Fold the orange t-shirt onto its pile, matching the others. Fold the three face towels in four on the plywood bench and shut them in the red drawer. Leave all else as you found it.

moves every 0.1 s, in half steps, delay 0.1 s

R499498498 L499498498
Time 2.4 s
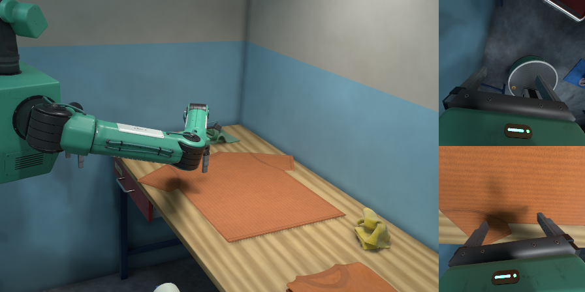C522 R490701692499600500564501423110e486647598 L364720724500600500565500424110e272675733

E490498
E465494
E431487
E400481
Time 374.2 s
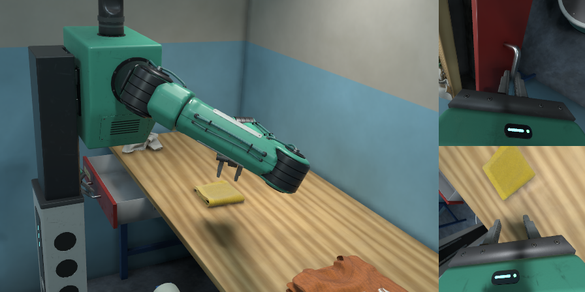C522 R520685638484594530598517498050e551627531 L383749714564570533439572467012e365636746

L468496483
L452496475e496512491
L442496469
L443496470
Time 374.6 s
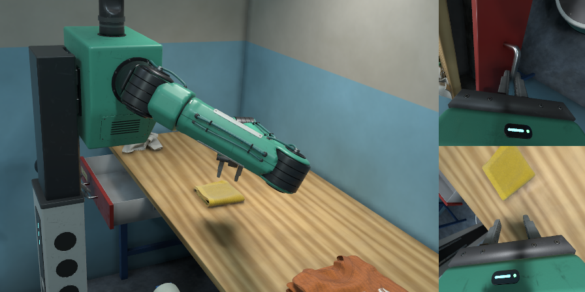C522 R520685638484594530598518498050e551627531 L379749712564569533439572467012e365637745

L443498470
L445498471
L445498471
L445498471e474504482
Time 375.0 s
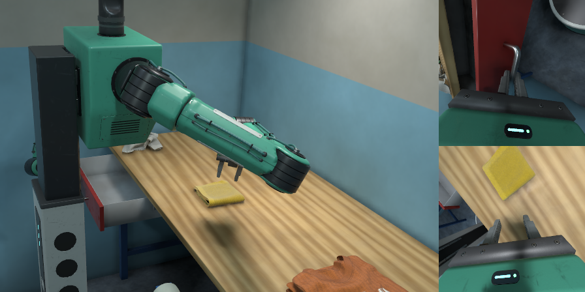C522 R520685638484594530598518498050e551627531 L371749707564569533439572468012e363640742

L443498470
L443498470500500504500
L443498470
L445498471
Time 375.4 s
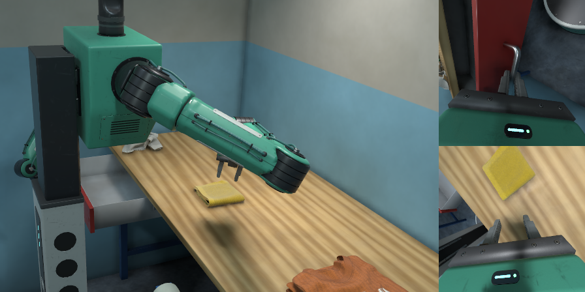C522 R520685638484594530598518498050e551627531 L363749703564569533439572468012e359642738

L445498471
L447498472
L459498479
hold
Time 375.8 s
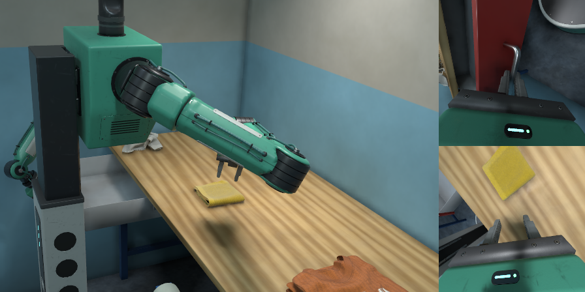C522 R520685638484594530598518498050e551627531 L355749699564569533439572468012e356645734

hold
L484498492
E502501
E519511
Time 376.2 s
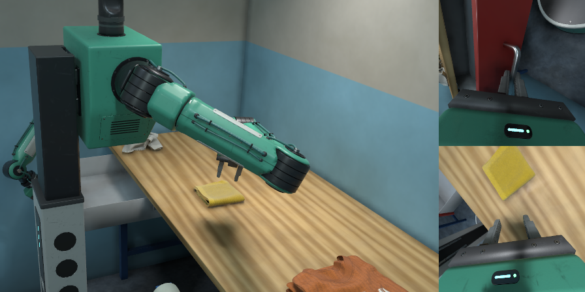C522 R520685638484594530598518498050e551627531 L355749699564569533439572468012e356645734

E548527
E579545
E598556
E596555
